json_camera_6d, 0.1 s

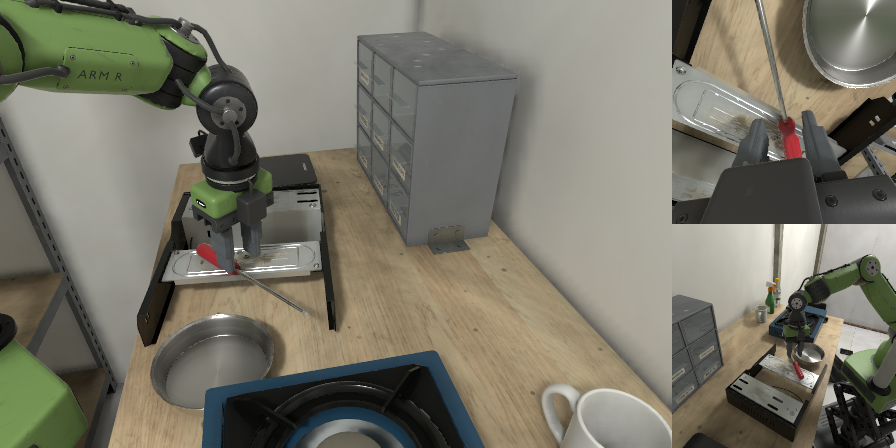R -137 42 627, -6 80 59, -65 42 -64, 36. Camera 1335, -2 -84 -54
{"arm": {"position": [-0.137, 0.042, 0.627], "rotation": [0.760, 0.421, -0.494, -0.647, 0.421, -0.636], "gripper": 0.036}}

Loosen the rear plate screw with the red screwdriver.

{"arm": {"position": [-0.141, 0.039, 0.629], "rotation": [0.759, 0.282, -0.587, -0.648, 0.421, -0.635], "gripper": 0.036}}
